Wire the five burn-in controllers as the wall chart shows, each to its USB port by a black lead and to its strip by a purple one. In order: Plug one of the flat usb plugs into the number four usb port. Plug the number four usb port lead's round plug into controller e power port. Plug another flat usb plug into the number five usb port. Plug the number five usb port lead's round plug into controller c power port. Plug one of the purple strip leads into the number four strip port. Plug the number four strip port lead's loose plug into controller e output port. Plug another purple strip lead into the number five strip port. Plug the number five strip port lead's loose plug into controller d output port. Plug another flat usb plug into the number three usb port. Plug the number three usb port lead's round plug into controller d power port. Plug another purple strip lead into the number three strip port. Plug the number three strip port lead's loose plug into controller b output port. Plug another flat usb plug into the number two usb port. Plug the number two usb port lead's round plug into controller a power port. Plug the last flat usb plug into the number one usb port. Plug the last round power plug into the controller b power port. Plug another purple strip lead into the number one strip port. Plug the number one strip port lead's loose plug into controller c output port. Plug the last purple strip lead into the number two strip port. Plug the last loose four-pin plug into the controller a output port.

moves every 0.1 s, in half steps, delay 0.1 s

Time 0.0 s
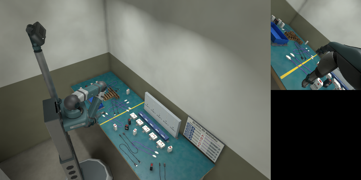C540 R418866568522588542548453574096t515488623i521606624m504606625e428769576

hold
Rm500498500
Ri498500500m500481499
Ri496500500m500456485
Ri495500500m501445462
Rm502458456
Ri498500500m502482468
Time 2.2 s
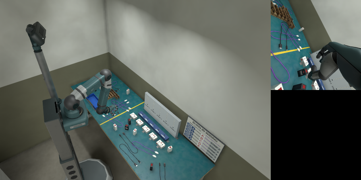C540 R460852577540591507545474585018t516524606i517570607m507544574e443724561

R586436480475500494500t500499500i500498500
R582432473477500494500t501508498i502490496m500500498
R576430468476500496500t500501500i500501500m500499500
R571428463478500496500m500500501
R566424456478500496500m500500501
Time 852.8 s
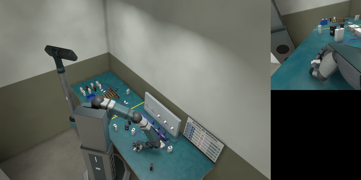C540 R503905504433565463452500588005t518533605i518562607m506544565e506801513

Rt500504499i501496499m501500500
Rm500501499
R498500500t500505498i501495498m500501498
R500498500
R500498500
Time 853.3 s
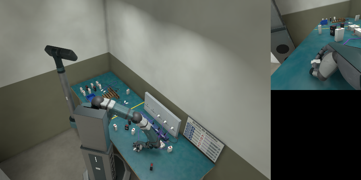C540 R503905504433565463452500588005t518533606i518561607m506545563e506800513

Rt501505498
hold
hold
R500492500t501512495i502489495m500500501
R500484500t503521488i504481489m500499502
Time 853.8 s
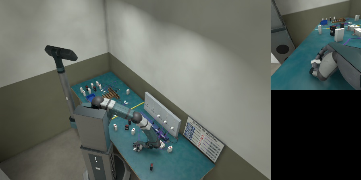C540 R503905504433565463452500588005t518534606i518561607m506545563e506799513

R500478500t503526482i505476483m500500501
R498476500t503526482i505477484m500500499
R500478500t502523485i504480487m500501498
R500482500t501519488i503483490m500501497
Rt501515491i502487493
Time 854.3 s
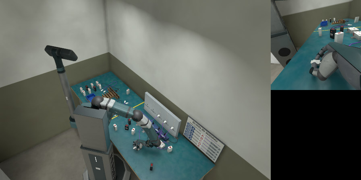C540 R503899505433565463452500588004t518534607i519561607m506545562e507793513

Rt501513492i501488494
hold
hold
Rm500499501
Rt500511494i502490495
R500506500t500508495i501492496
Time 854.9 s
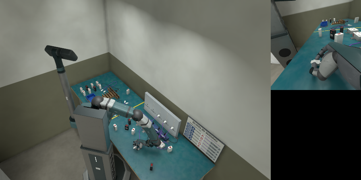C540 R503899505433564463452500588004t518534607i518561608m506545562e507793513

R500514500t500507496i501494497
R500522500t500505497i501495498
R500524500i501496498
R500524500t500504498
R500520500m500500501
